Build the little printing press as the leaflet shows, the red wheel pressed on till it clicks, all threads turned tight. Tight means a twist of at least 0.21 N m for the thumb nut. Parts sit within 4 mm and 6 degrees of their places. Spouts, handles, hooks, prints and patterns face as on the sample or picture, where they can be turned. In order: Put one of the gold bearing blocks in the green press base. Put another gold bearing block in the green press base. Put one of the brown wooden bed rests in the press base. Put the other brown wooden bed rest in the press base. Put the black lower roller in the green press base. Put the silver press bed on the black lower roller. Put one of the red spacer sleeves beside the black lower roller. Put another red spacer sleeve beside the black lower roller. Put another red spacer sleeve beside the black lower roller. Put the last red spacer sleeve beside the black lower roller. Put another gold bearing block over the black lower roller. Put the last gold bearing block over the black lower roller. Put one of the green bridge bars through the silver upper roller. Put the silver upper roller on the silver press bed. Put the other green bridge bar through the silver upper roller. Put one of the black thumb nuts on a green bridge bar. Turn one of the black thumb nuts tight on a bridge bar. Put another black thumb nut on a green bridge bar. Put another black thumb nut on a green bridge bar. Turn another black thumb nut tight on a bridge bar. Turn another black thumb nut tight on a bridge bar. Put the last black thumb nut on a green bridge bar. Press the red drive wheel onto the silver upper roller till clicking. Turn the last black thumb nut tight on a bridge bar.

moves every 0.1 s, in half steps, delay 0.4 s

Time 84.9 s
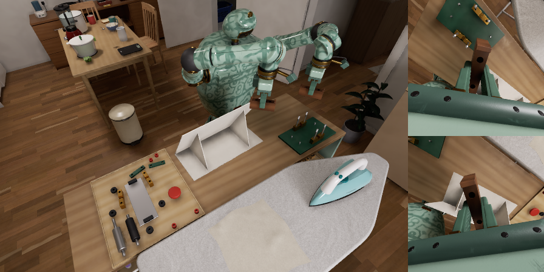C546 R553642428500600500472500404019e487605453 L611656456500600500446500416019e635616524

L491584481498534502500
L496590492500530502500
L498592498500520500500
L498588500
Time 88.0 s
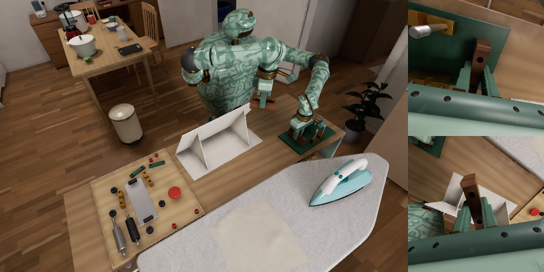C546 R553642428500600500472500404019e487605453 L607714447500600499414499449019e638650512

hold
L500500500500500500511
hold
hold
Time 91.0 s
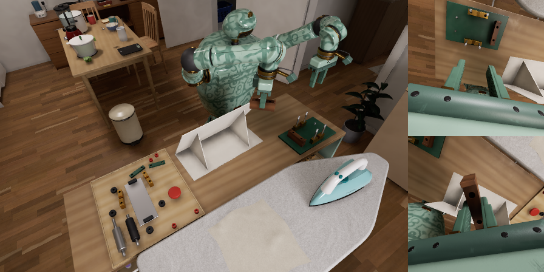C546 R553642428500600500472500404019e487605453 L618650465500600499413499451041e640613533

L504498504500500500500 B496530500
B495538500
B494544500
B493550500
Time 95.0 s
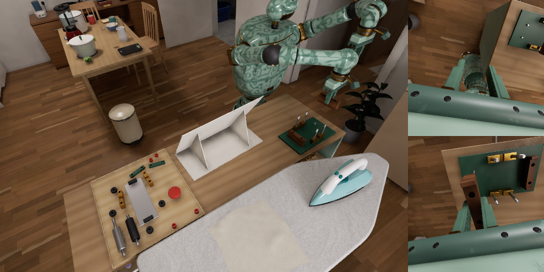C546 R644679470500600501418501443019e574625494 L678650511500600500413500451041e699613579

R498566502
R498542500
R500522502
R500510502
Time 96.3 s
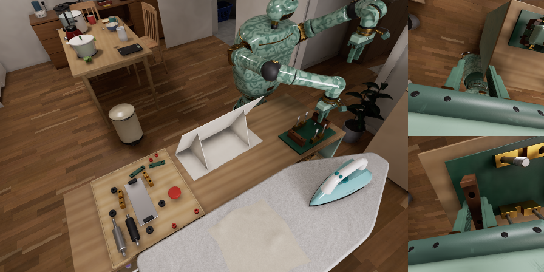C546 R644708470501600501414502449019e573642488 L678650511500600500413500451041e699613579

R496508500
R498508500
R498508502
R500508502
R500508502
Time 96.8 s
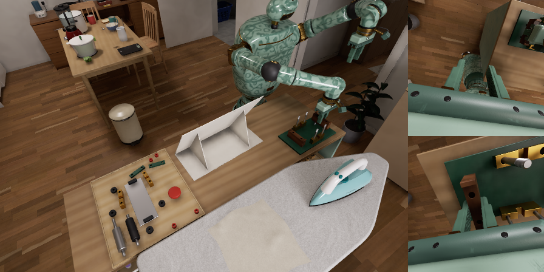C546 R644709470501600501414502449019e574642488 L678650511500600500413500451041e699613579

R500508500
R498508502
R498510502
R500508502
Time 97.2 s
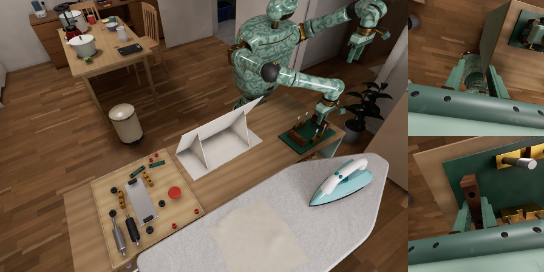C546 R644711470501600501414502449019e573644488 L678650511500600500413500451041e699613579

R500508502
R498506502
hold
hold
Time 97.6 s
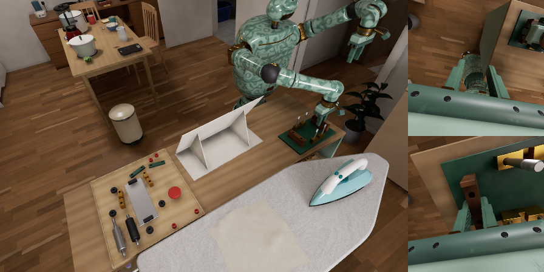C546 R644713470501600501414502449019e573645487 L678650511500600500413500451041e699613579

hold
R500498502500500500511
hold
hold
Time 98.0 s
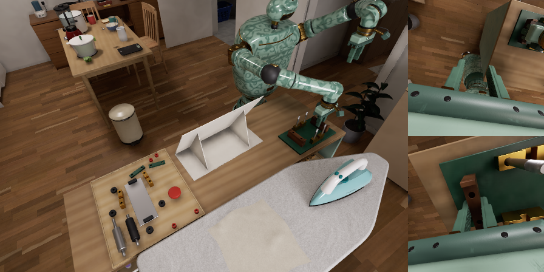C546 R644714470501600501414502449019e574646487 L678650511500600500413500451041e699613579

hold
R498490502
R498476502
R500450500
R500420500
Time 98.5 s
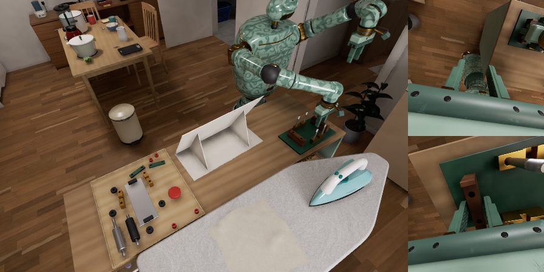C546 R644714470501600501414502449030e574646487 L678650511500600500413500451041e699613579

R500398500
R500392502
R494392502
R480394505500502502500
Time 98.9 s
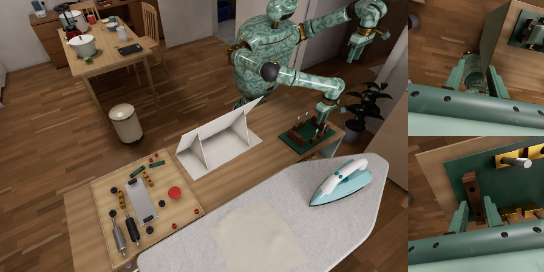C546 R644704470501600501414502449030e573640488 L678650511500600500413500451041e699613579

R458404508500502502540
R437416513500502500540
R421426518500502500540
R415432519500502502519
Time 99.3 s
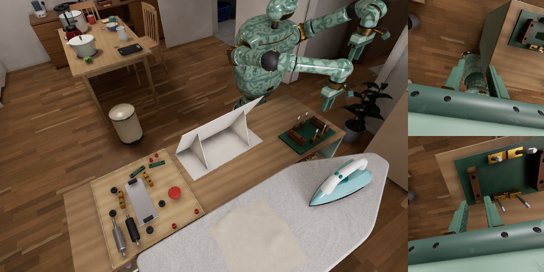C546 R643685470501600501414502449030e573631491 L678650511500600500413500451041e699613579

R411436519
R411438519
R409438519
R409440519
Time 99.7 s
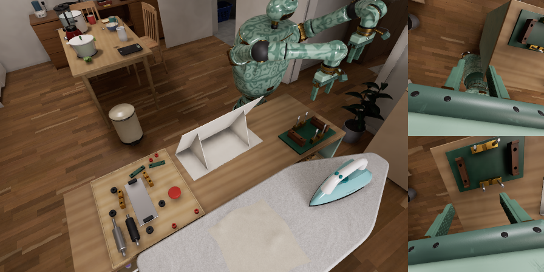C546 R627665473501600500413501450089e556617492 L678650511500600500413500451041e699613579

R413444519
R417446518
R433456514502502502500
R455470510
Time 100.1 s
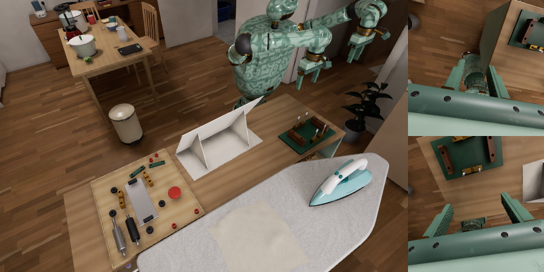C546 R611654477501600500413500451089e542611494 L678650511500600500413500451041e700613579

R476486505
R490494501
hold
hold
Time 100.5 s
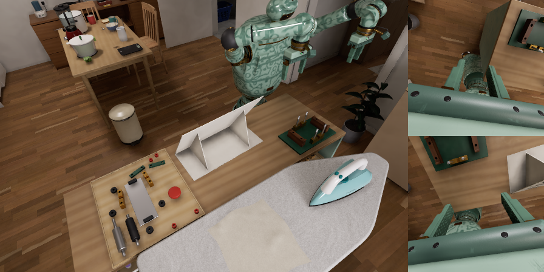C546 R595643480501600500413501451089e527607499 L678649511500600500413500451041e700613579

hold
B500499500
B500497500
B500493500
B501489500
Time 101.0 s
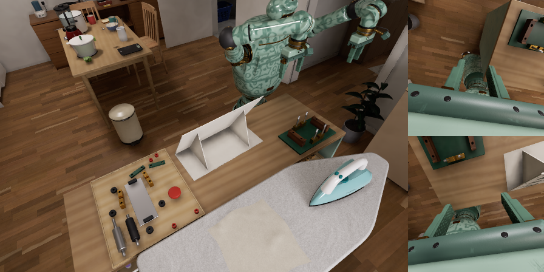C546 R593642480500600500413500451089e525606500 L678650511500600500413500451041e699613579

B501485500
B501482500
B500479500
B501475500
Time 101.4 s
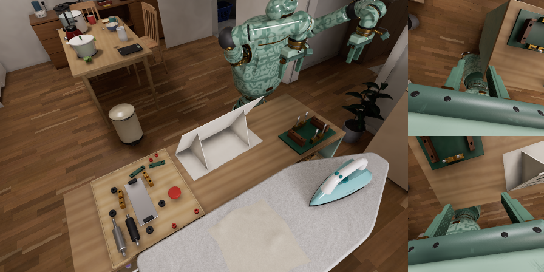C546 R591642479500600500413500451089e524606499 L677650510500600499413500451041e698613578

B501471500
B501468500
B501464500
B502462501
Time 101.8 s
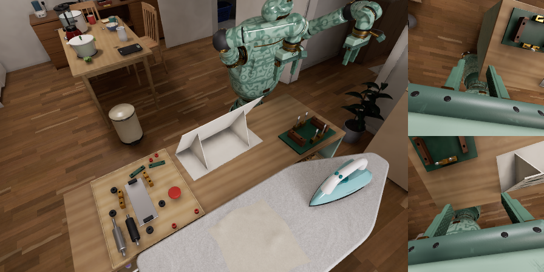C546 R583642474500600500413500451089e516606494 L669650505500600499413500451041e690613573

B502459501
B502456500
B502452500
B502450500
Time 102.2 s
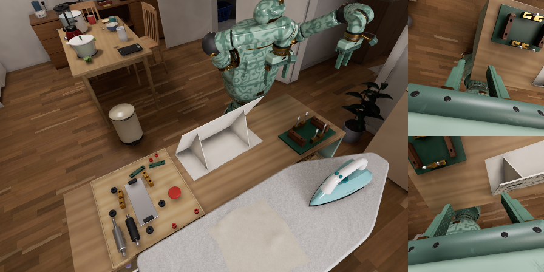C546 R571642466500600500413500451089e503606486 L656650498500600499413500451041e677613565

B502448500
B502445500
B502443500
B502442500
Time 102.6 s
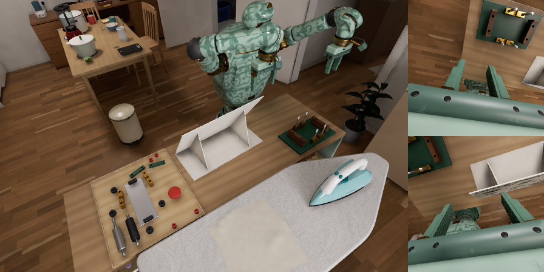C546 R556642457500600500413500451089e491606478 L641650488500600500413500451041e665613557

B502440500
B502437501
B503435501
B503435500
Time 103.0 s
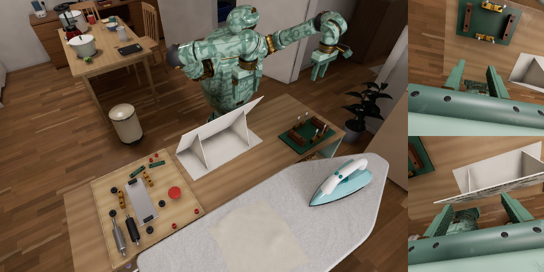C546 R536642445500600500413500451089e471606466 L621650476500600500413500451041e645613545

B503434500
B502433500
B502432500
B502431500
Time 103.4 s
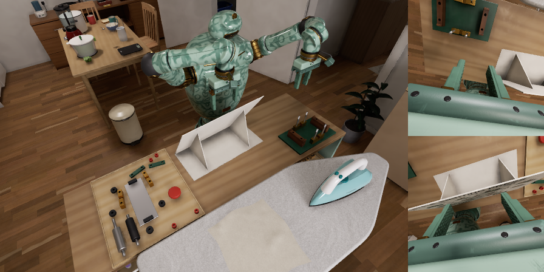C546 R513642431500600500413500451089e449606452 L598649462500600499413500451041e623613531

B503432500
B503431501
B503430501
B503431500
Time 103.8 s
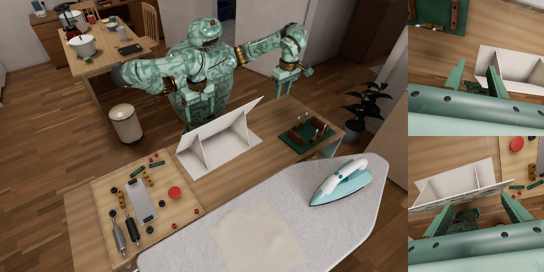C546 R485642413500600500413500451089e418606433 L570649445500600500413500451041e592613512

B503432500
B502433500
B502433500
B503435500
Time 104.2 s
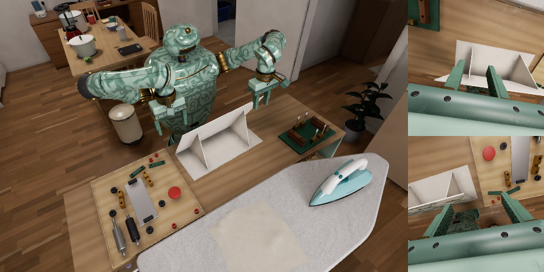C546 R464642400500600500413500451089e399606421 L549650431500600500413500450041e573613501

B503436500
B502436501
B502438501
B502440500
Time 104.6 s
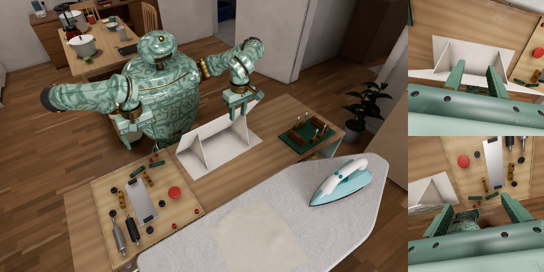C546 R439642384500600500413500451089e375606406 L524649416500600500413500450041e548613485

B502442500
B502444500
B502447500
B502449500
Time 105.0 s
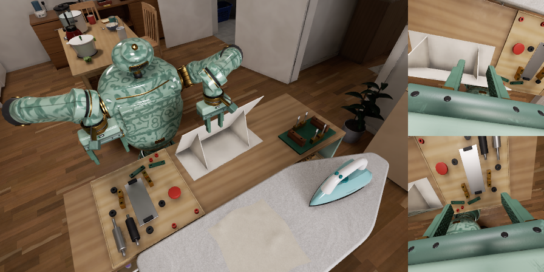C546 R417642370500600500413500451089e352606391 L502649402500600500413500450041e526613471

B502452500
B502454500
B502458500
B502461500
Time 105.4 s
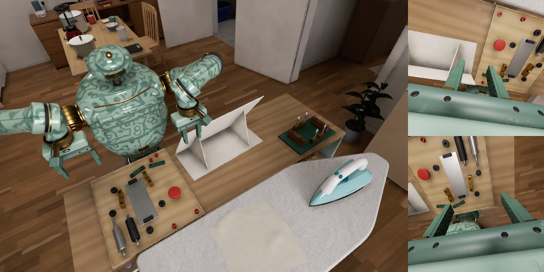C546 R397642358500600500413500451089e332606379 L482650389500600500413500450041e505613459

B501464500
B501467500
B501470501
B501474500
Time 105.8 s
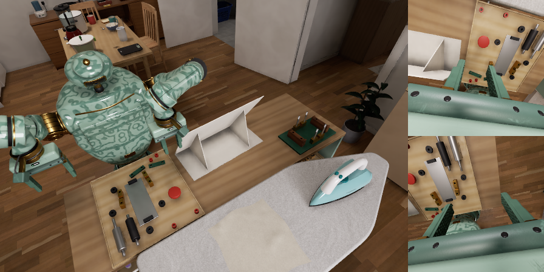C546 R379642347500600500413500451089e312606366 L464650378500600500413500450041e485613446

B501477500
B501481500
B501485500
B500488500
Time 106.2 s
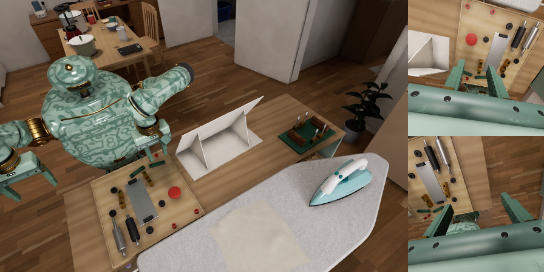C546 R369642340500600500413500451089e303606360 L454649372500600500413500450041e477613441

B500492500
B500496500
hold
hold
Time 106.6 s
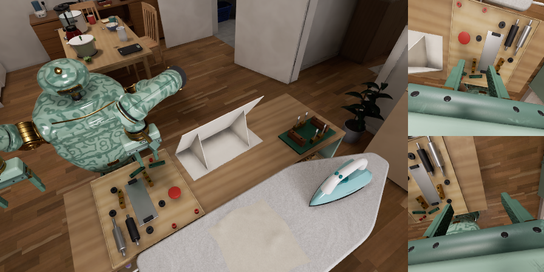C546 R363642336500600500413500451089e296606356 L448650368500600500413500450041e470613436

hold
hold
L492508494
L485522483
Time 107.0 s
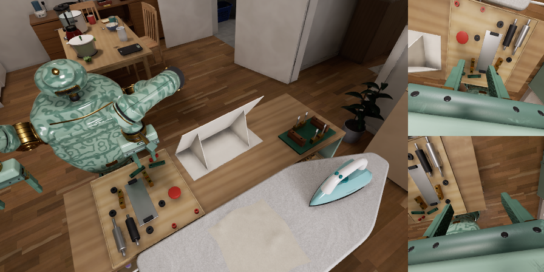C546 R362642336500600500413500451089e294606355 L447650367500600500413500450041e468613435

L472542468
L458556456
L451566449
L449570447
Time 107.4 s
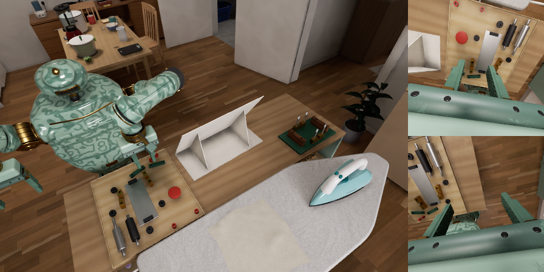C546 R362642336500600500413500451089e294606355 L446651366500600500413500450041e468613434

L449572445
L451572445
L453574447
L455580451
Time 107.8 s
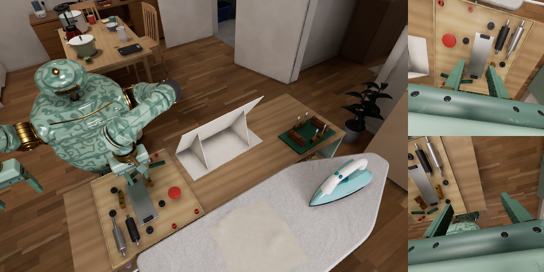C546 R362642336500600500413500451089e294606355 L437663357500600500413500450041e464619425

L460584458
L468588464
L481588477
L494582492
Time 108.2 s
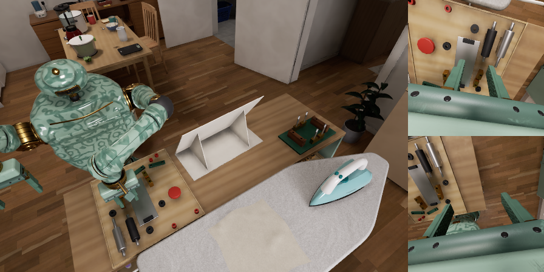C546 R362642336500600500413500451089e294606355 L427679346500600500413500450041e457628413

L500560500
L502538502
L500518502
L500508502
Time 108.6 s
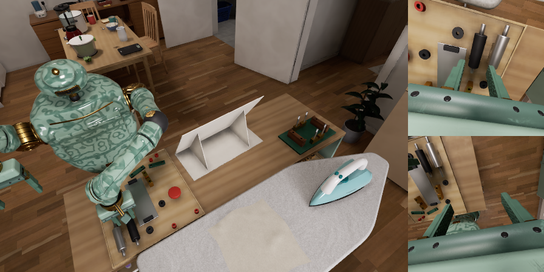C546 R362642336500600500413500451089e294606355 L421698339500600500413500450041e451639406

hold
hold
hold
L496510500
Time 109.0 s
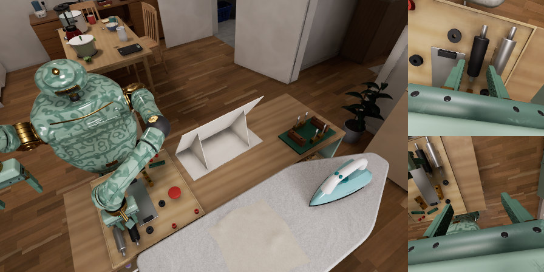C546 R362642336500600500413500451089e294606355 L421706339500600500413500450041e452645405

L494524498
L494540498
L498550500
L500544502
L500530502
